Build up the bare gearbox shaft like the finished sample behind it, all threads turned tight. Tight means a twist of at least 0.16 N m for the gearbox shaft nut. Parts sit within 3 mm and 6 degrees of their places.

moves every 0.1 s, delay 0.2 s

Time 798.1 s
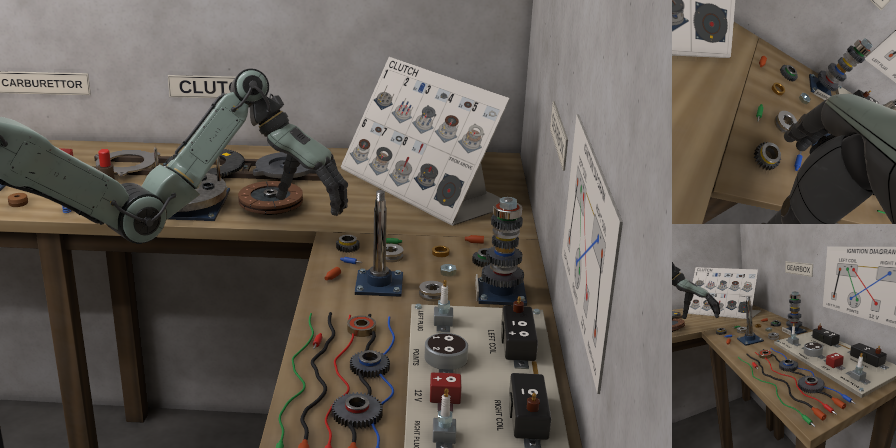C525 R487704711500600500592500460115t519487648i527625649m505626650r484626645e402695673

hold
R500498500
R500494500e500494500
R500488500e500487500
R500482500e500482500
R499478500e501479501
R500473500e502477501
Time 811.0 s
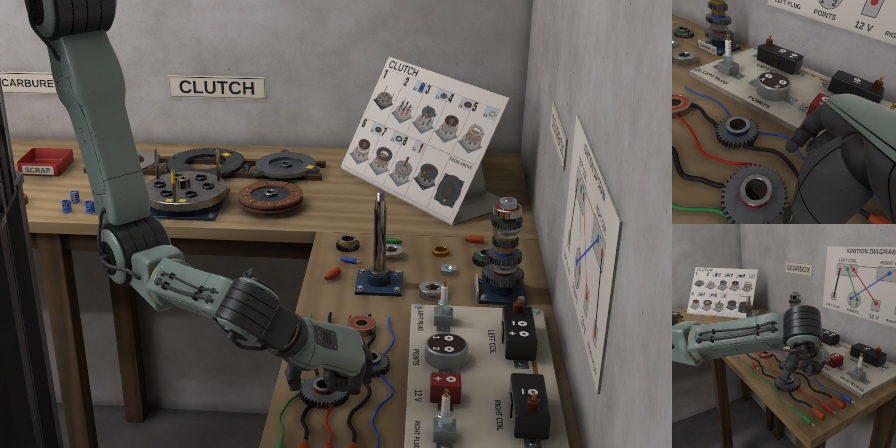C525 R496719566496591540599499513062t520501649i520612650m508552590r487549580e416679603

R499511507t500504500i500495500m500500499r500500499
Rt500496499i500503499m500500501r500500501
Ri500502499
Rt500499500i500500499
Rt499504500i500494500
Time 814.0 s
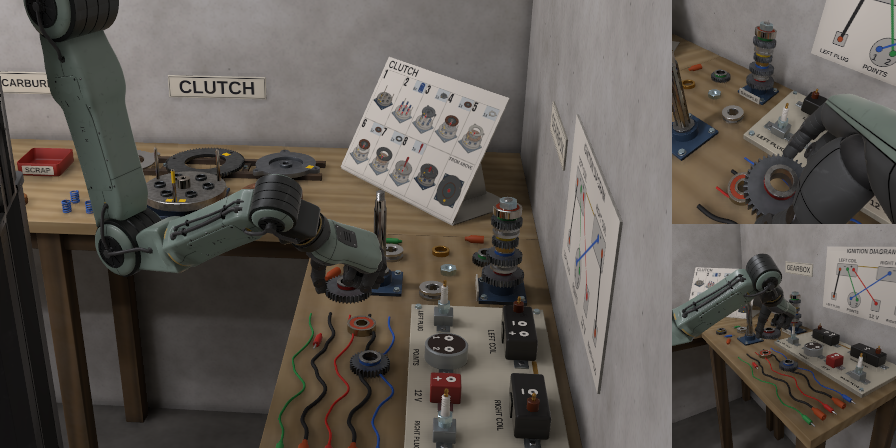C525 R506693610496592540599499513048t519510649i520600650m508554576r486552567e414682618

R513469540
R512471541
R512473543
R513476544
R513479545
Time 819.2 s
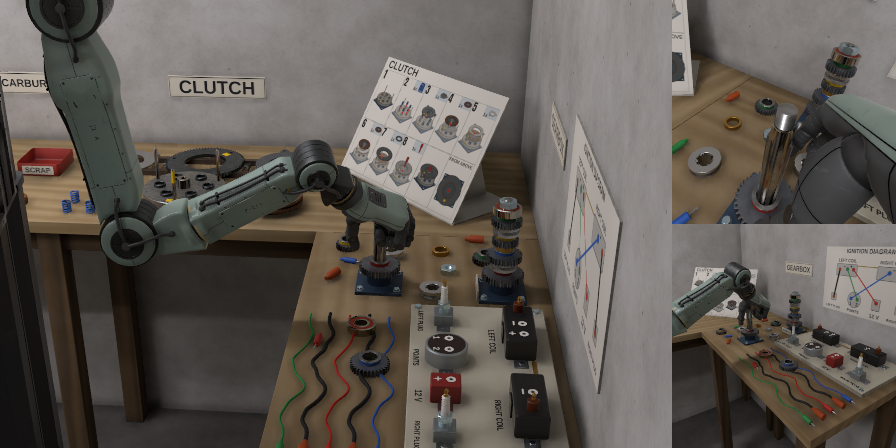C525 R521697658501591541600499500051t520508649i520604650m508552589r486548580e412683629

R503463521500518501500t500501500i500499500
R505476533501518501500t500508500i500492500m500500499r500500499
R506488542501517500500t500501500i500499500m500500501r500500501
R505501546500517500500t500503500i500497500m500500501r501500500
R504511547500517500500t500498500i500503500r500500501
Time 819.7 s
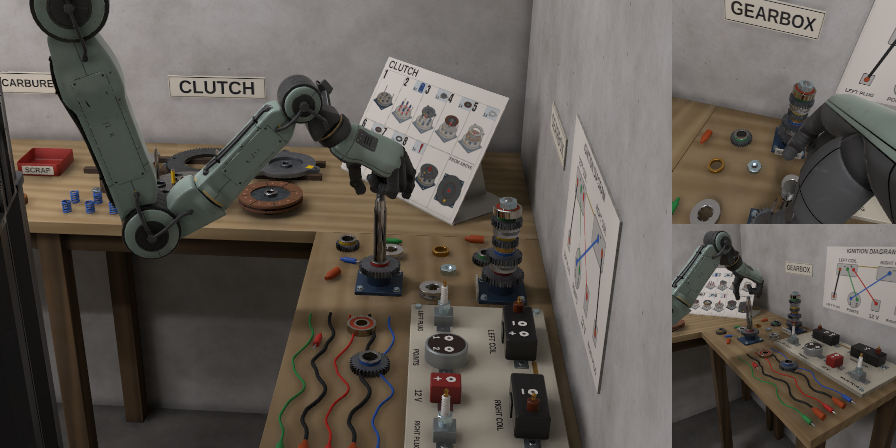C525 R523678669514591539594500466040t519515649i520595650m508552589r486548579e421681636

R503523542501517500500t500499500
R501532534501518500500
R498540523500517500500
R496547512500516500500
R496550500501514500500
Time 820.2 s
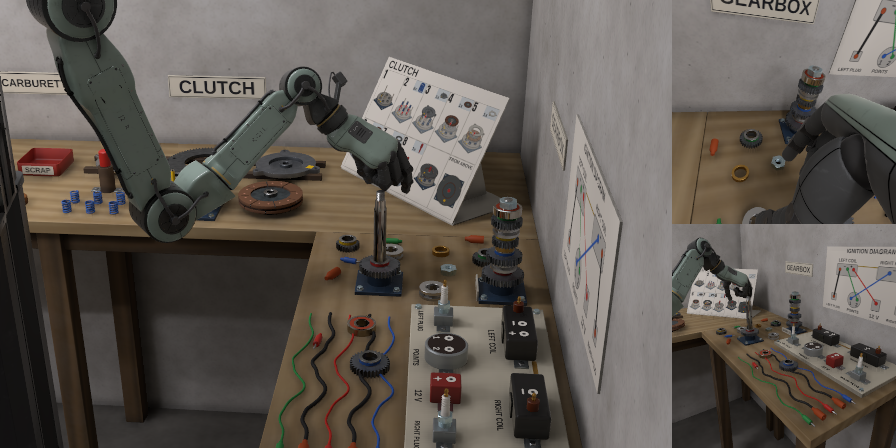C525 R525689691526591532577500437042t520514649i520598650m508552590r486548580e421680646

R496549491501511500500
R498540490500507500500
R501527494500504500500
R501514498
R500505499
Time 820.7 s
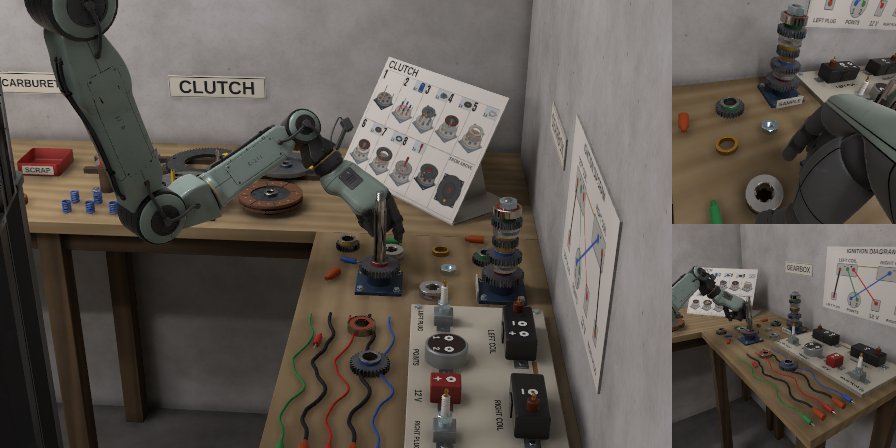C525 R524714690533591526563500422042t520514649i520598650m508552590r486548580e417681644

hold
hold
hold
hold
R504508503t500501500
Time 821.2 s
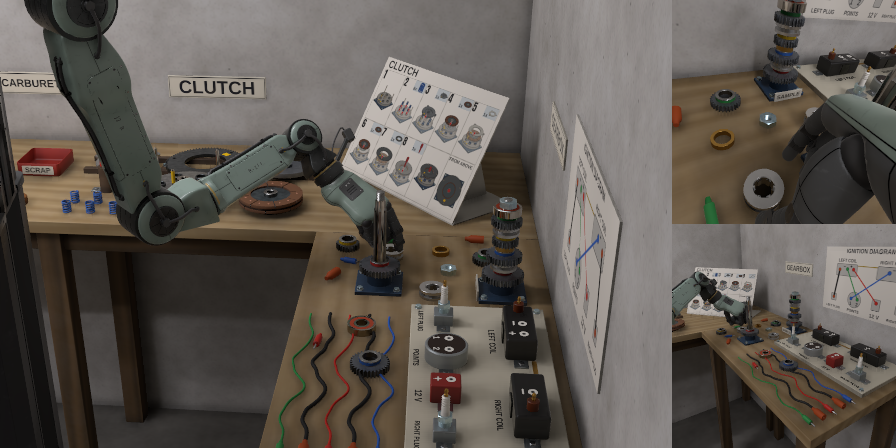C525 R524716689533591526562500421042t520514649i520598650m508552590r486548580e416681644

R508516505500500499500t500506500i500494500m500500499r500500499
R508518505t500502500i500499500m500501500
R507516505t500505500i500496500m500500499
R504510503t500499500i500501500m500500501
R501503501
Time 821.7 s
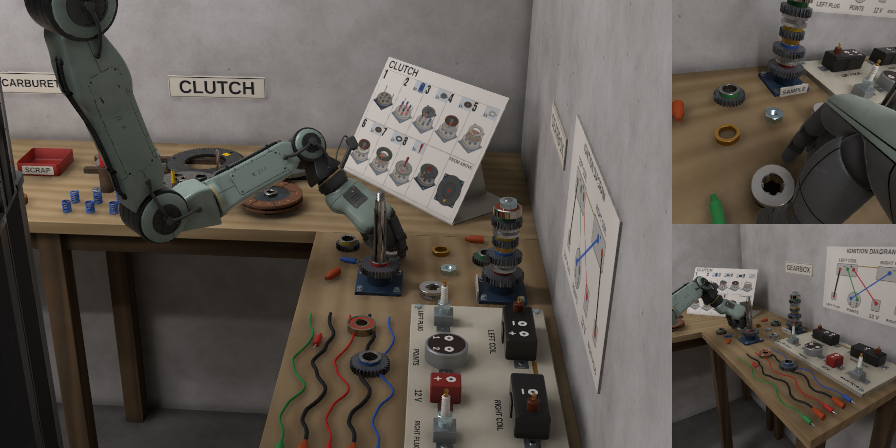C525 R527723691533591526562500421037t520517649i520595650m508553589r486548579e419680645

hold
Rt500501500i500498500
Rt500505500i500494500m500500499
Rt500508500i500491500
Rt499511500i500490500
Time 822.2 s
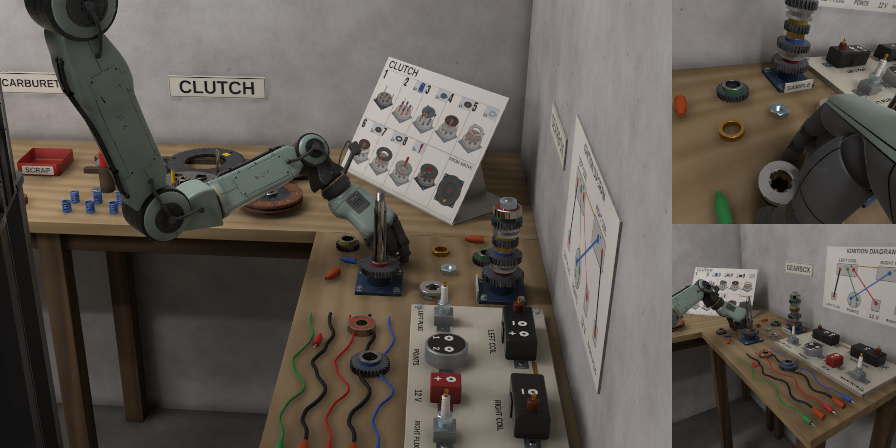C525 R528724692533591526562500421035t520518649i520593650m508552590r486548579e419680646

Rt499502499i500497499
Rt500510498i502489498m500500497r500500498
Rt501520495i503479495m500500496r500500496
Rt501526494i503475494m500500496
R500500500500500500500m500500496r500500496
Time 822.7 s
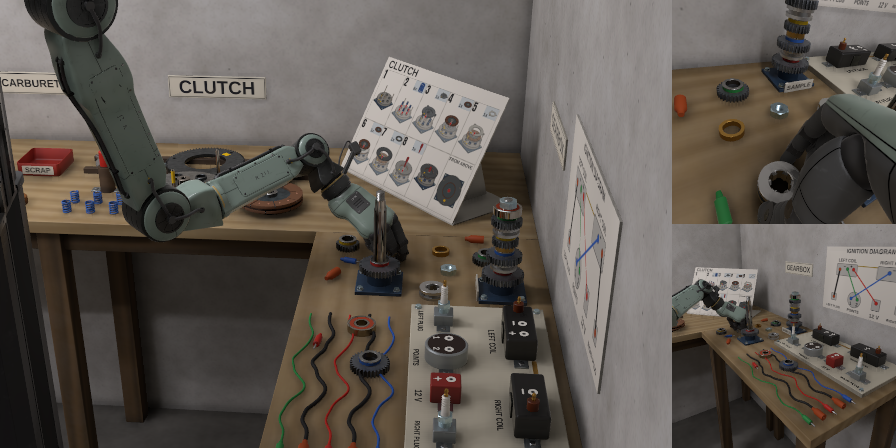C525 R527724692533591526562500421027t521523648i520587650m508552587r486548577e419680646

Rt501528494i504473493m500500496r500500497
Rm500500496r500501497
Rt502528493m500500496r500501497
hold
R500498500m500500497r500501497
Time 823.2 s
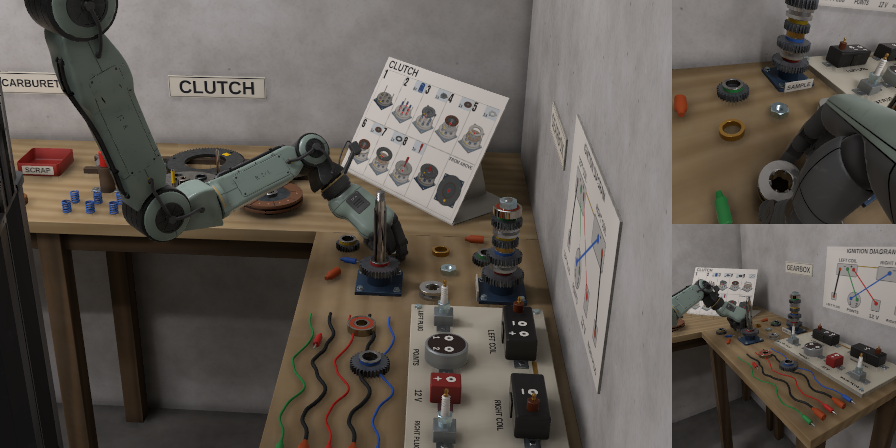C525 R527724692533591526562500421026t520525648i520586650m508553580r486549572e419680646

R501488502500499500500
R504475504500496500500m500501498r500501498
R508463507500490500500
R511456508500485500500m500501499r500502498
R512457503500483500500
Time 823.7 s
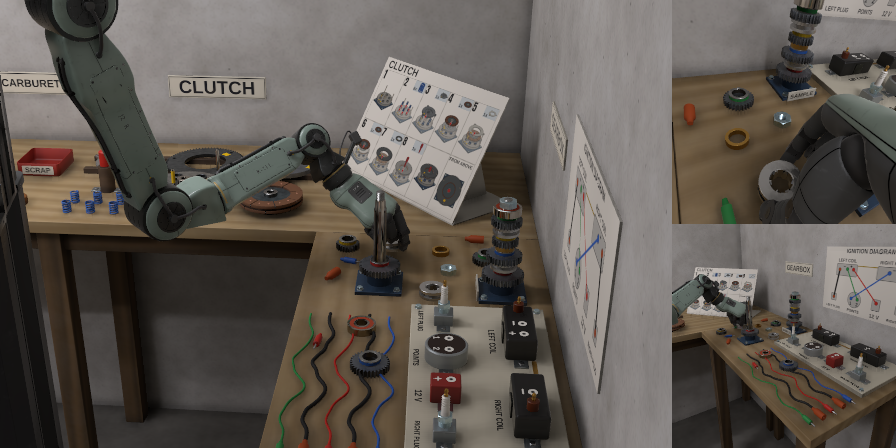C525 R529714694531591529568500426026t520525648i520586650m508553577r486551568e420680646

R511462495500482500500
R507465486500481500500
R504465479501481499500
R500464472501482500500
R496463467500482500500
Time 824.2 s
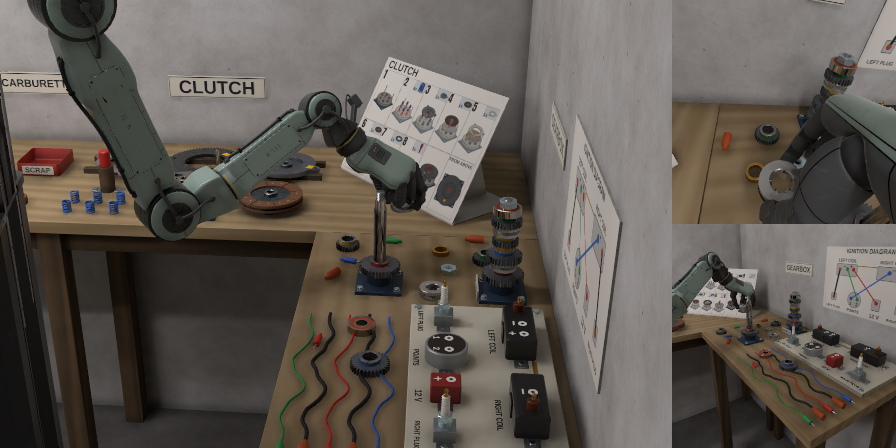C525 R533693690519591538589500454026t520525648i520586650m508554576r486552567e424679643

R491463464500481500500
R486464463500481500500
R482468463500482500500
R480476465500483500500
R483491473500486501500
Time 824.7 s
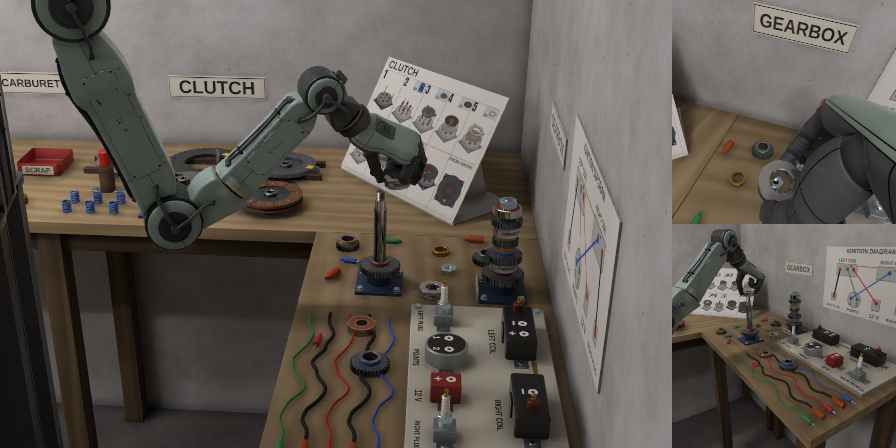C525 R527673671506591542599500488026t520525648i520586650m508554576r486552567e428679634

R488504482500491501500
R494507492500496501500
hold
R500500500
hold
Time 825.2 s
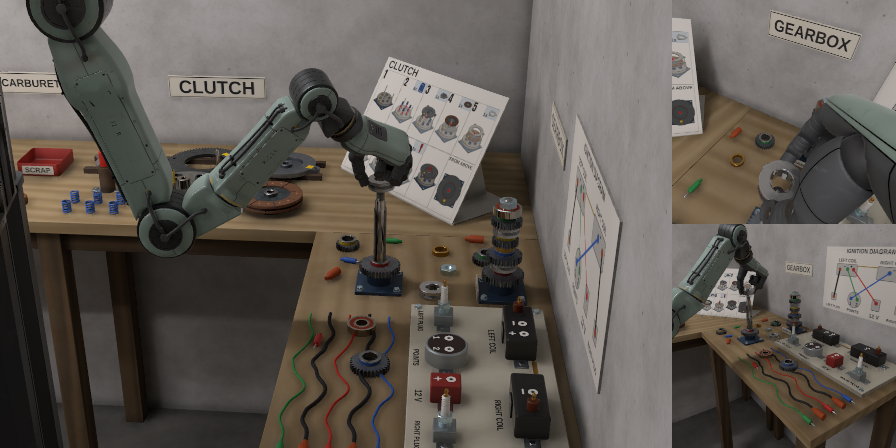C525 R521673662499590543600500503026t520525648i520586650m508554576r486552567e427679630

Rt504528493
hold
R500502500500501500500
R499507501499502500500
R499511501499502500500
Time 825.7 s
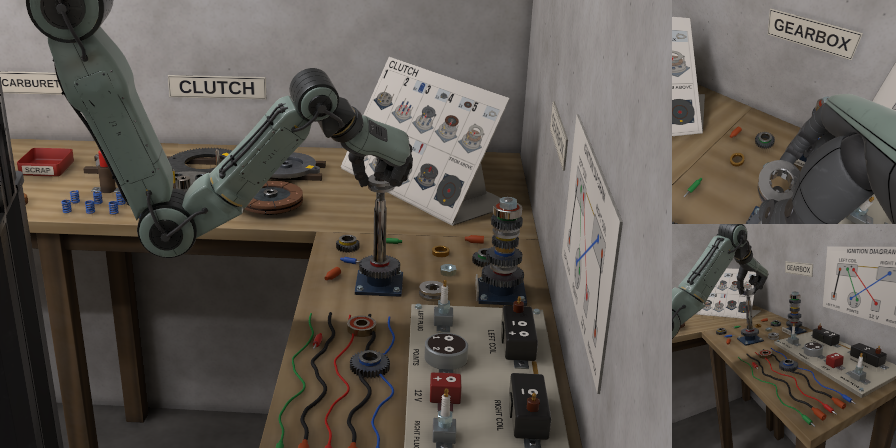C525 R521673662499590543600500502026t520525648i520586650m508554576r486552567e427680630

R499512500
R499513500500501500500
R500514500
R500515500
R500516499
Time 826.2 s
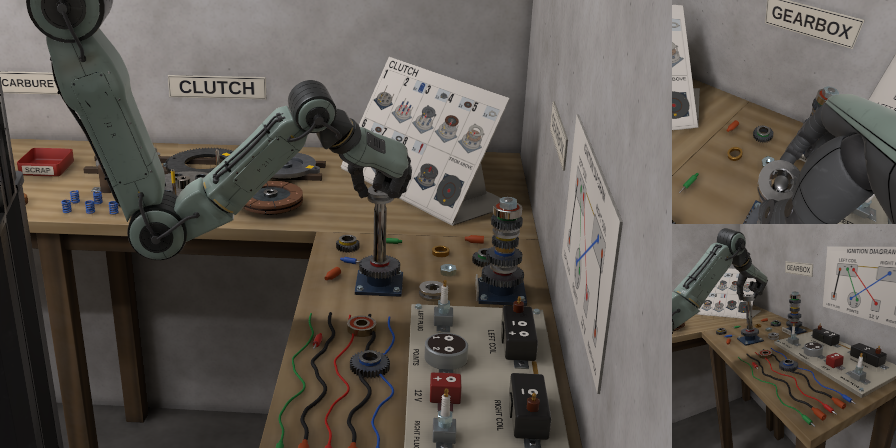C525 R521680662500591542600500500026t520525648i520586650m508554576r486552567e422681630

R500522500
R500532500
R500539500
R500540500
R500535500
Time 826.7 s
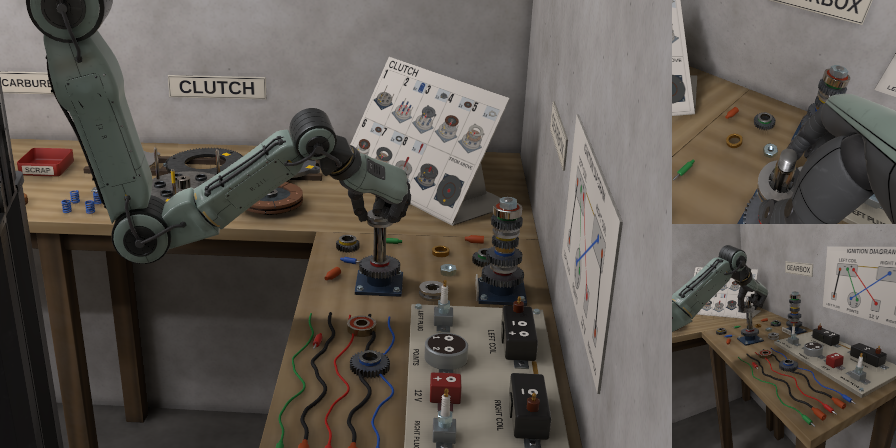C525 R521695662499591542600501500026t521525649i520586650m508554576r486552567e414683629

R499527500
R500519500
R500513500
R500508500t501514497i502486497
Rt501500500i500499500
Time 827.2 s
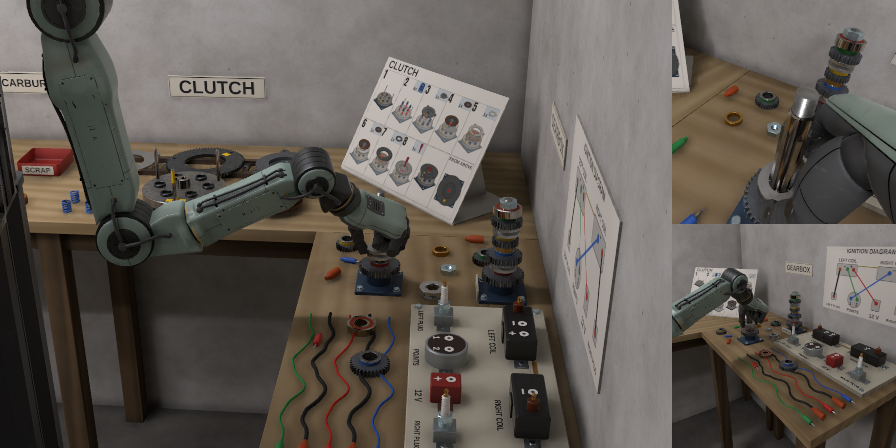C525 R521710662500591542600500500026t521525649i520586650m508554576r486552567e408683629

Rt500499500i500501500
hold
Rt499500500i501500500
Rt500499500i500501500
Rt500496500i500504500m500500501r500500501
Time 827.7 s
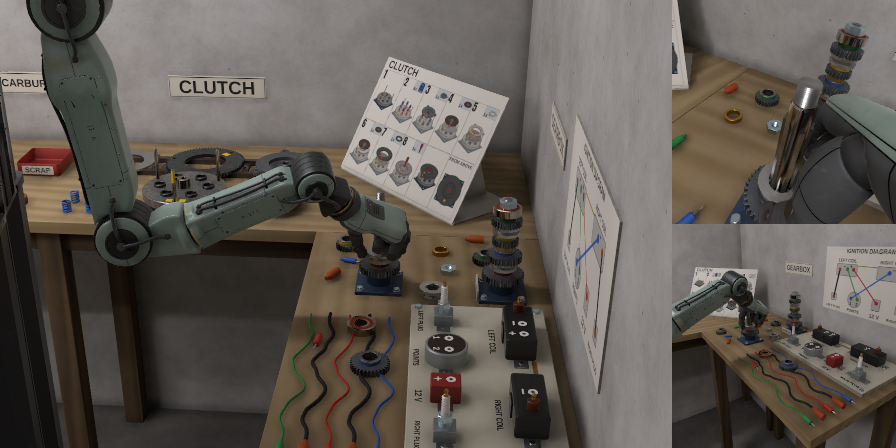C525 R521710662500591542600500500030t521522649i520589650m508554576r486552567e408683629

Rt500494500i500506500m500499506r500498505
Rt499496500m500500507r500496508
Rt499499500i500502500m500500507r500497508
Rm500500507r500499506
Rm500499506r500500505
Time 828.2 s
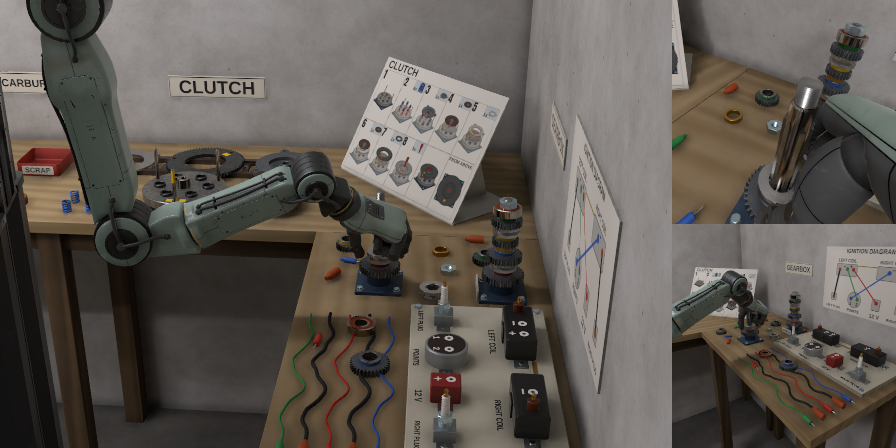C525 R521710662500591542600500500038t520517649i520594650m508553583r486549575e408683629

hold
hold
R499496491501499500500t500497500i500504500
R499493479501498500500t500493500i500507500
R498496465500498500500t500490500i500510500
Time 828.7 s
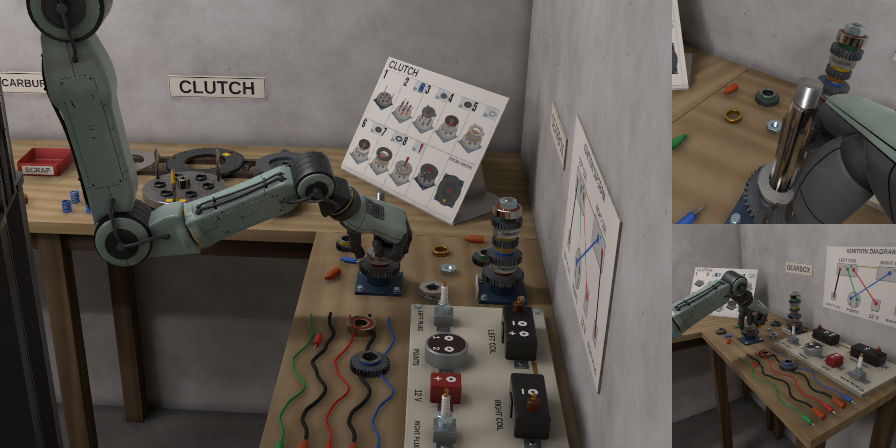C525 R521710661500591542600500500038t520517649i520595650m508552589r486548580e408683629

R497500455500497500500t500491500i500508500
R496503450500496500500
R496504449499496500500
R496505449499496500500
R496504450500495500500
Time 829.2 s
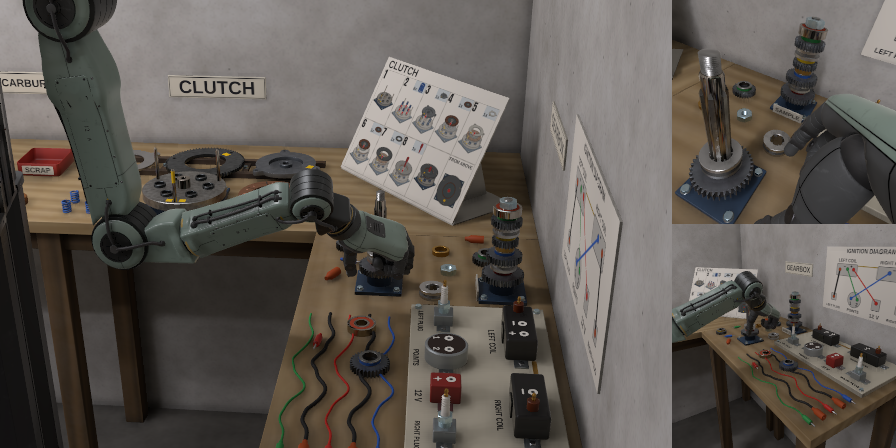C525 R519709636498591542600499506054t520506649i520606650m508552589r486549580e410683625

R496505450500496500500
R496506450499496500500
R496506450499496500500
R496505450500496500500
R496505450500496500500
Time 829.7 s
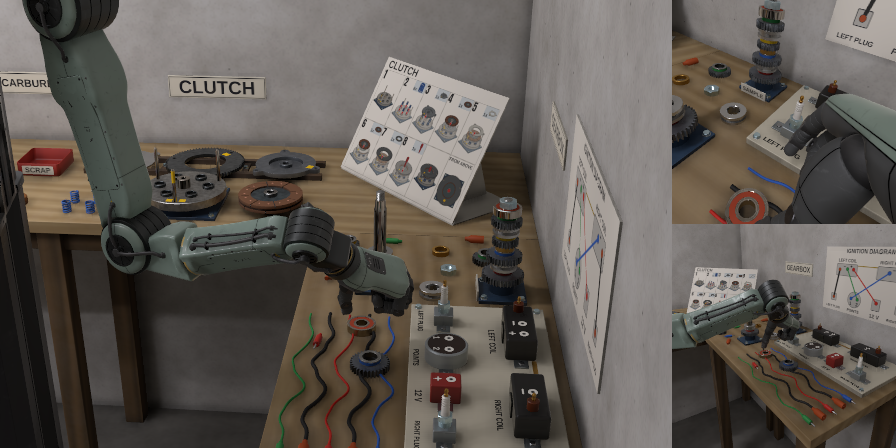C525 R517712608495590542599498515054t520506649i520606650m508552589r486549580e417681617

R497504453499496500500
R497506465499497501500
R498508479499498501500
R499506491
hold
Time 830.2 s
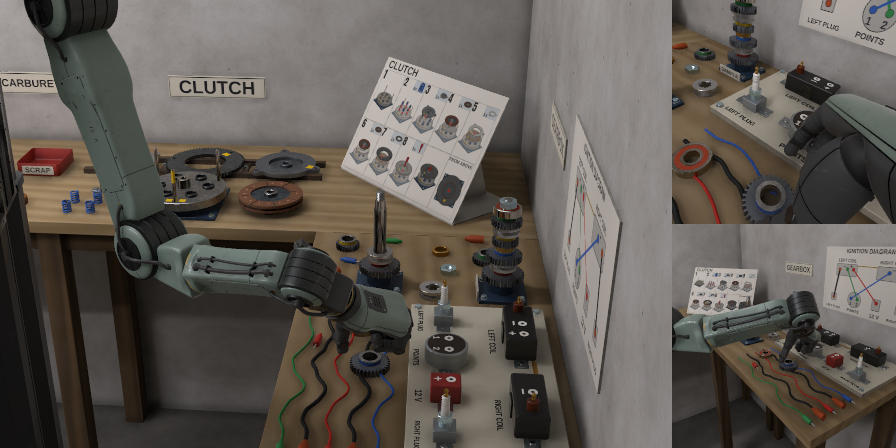C525 R515716586492590542598499521054t520506649i520606650m508552589r486549580e424678605

hold
hold
R499508504t500503500i500499500
R498516508t500504500i500498500
R498519509t500510500i500491500m500500498r500500498
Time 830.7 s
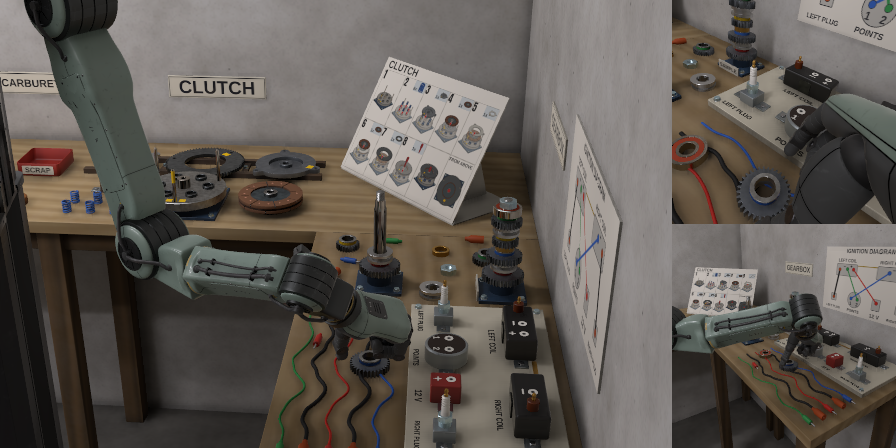C525 R515718586492591542598499521054t519507649i520606650m508552589r486549580e424678606

R499517508t500501500i500499500m500500501r500500501
R499509505t500498500i500501500m500500501r500500501
R500502502r500500501
Rt500497500
Rt500501500i500499500
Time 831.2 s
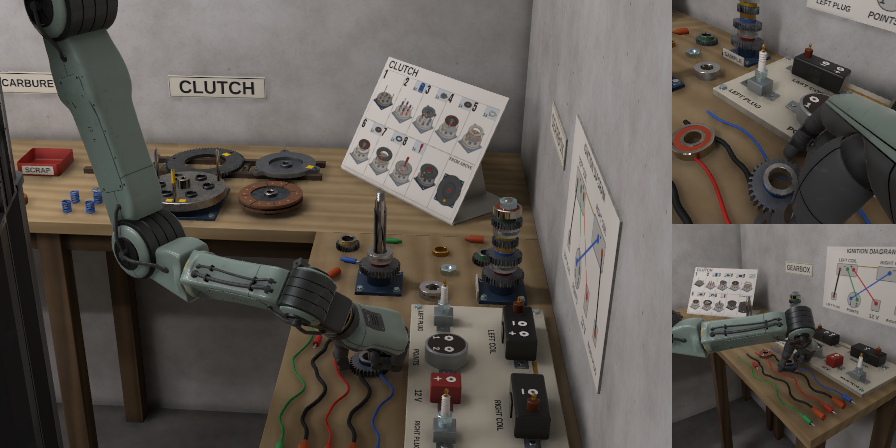C525 R514724590492591541598499521048t520511649i520603650m508552590r486548580e422679608

Rt499505500i500495500
Rt499509500i500492500
Rt500511500i500490500
Rt499503500i500498500
Rt500510499i501490499m500500498r500500498
Rt500521497i502479497m500499496r500500496
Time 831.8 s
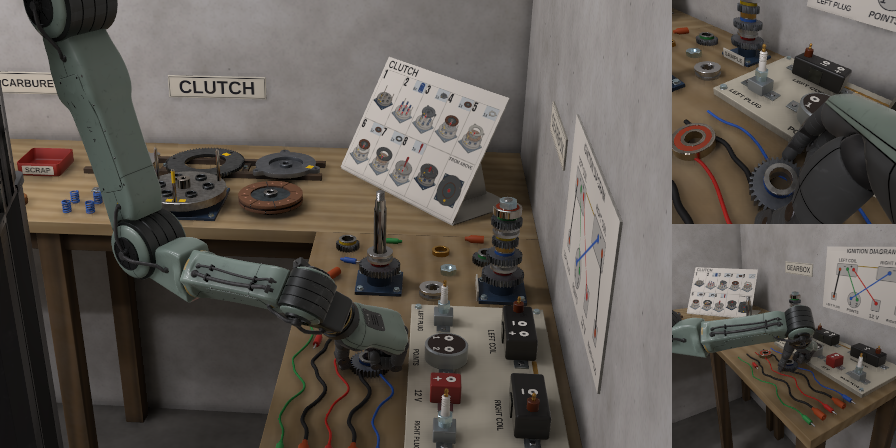C525 R514724590492591541598499521040t520515649i519597650m508552590r486548580e422679608

Rt501528495i503473495
Rm500500496r500500496
R500501500t501530494i504471494m500500496r500500497
Rm500500496r500500497
Rm500500496r500501497
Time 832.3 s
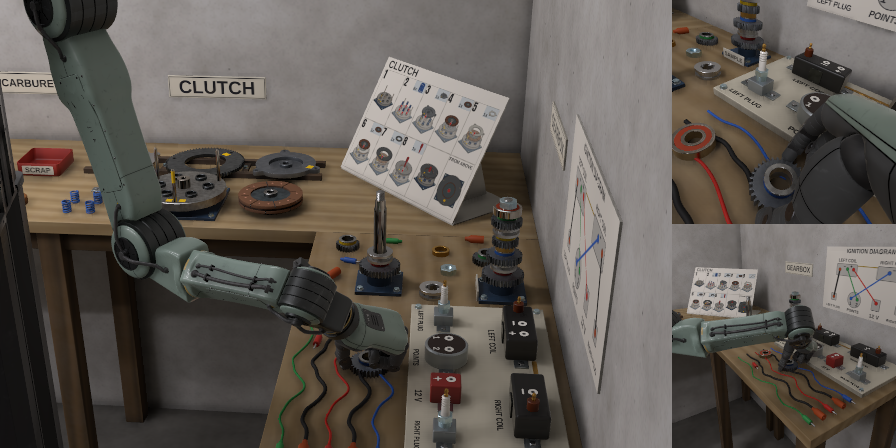C525 R514724590492591541598499521037t521517649i519595650m508552584r486549574e422679608

hold
R500499501m500500496r500501497
R501489504
R501477508m500501497r500501497
R502467519
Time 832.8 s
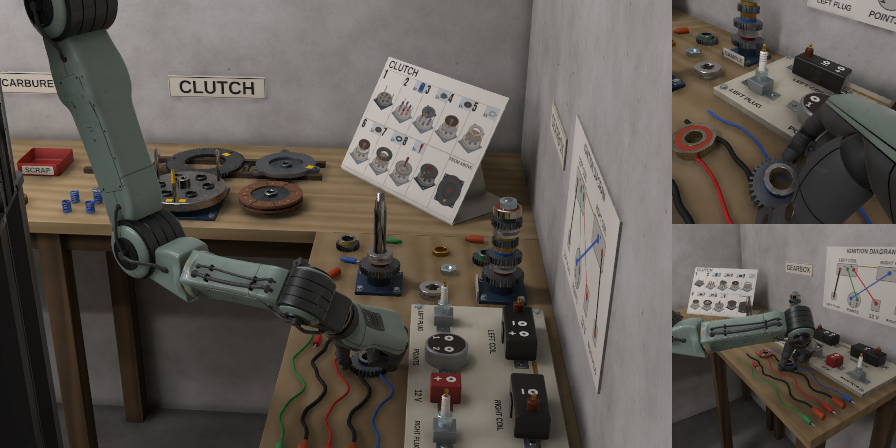C525 R514723590492591542598499521037t520517649i520595650m508552578r486550570e422679608

R503461531
R504461539
R505465541m500501499r500501499
R505467542501500500500
R505466542
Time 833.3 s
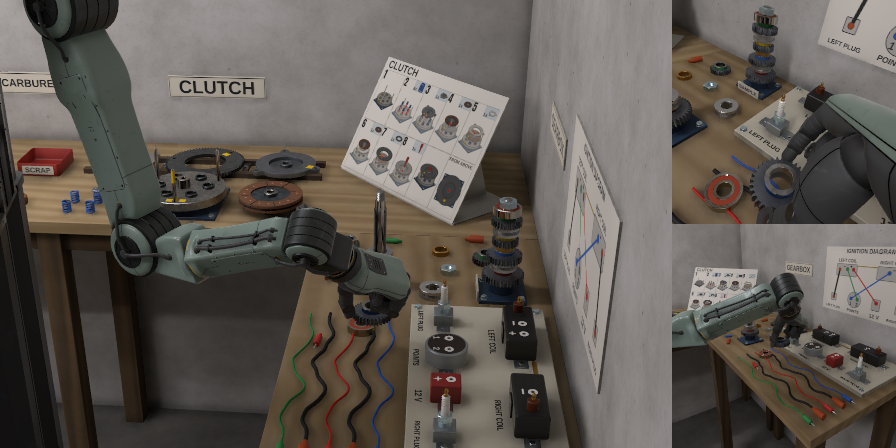C525 R516703607492591541598499521038t519517649i520595650m508553576r486551568e421680614

R505466541
R505466541
R505466542
R505467542
R504468543
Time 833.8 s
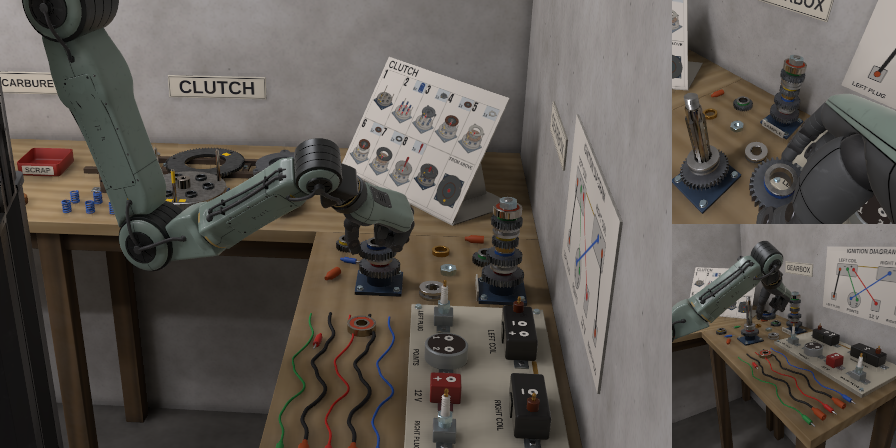C525 R518685631492591541598499521038t519517649i520595650m508554575r486552567e424680619

R504470545
R504475546t504530494
R503481545501501499500
R502495534
R501507521
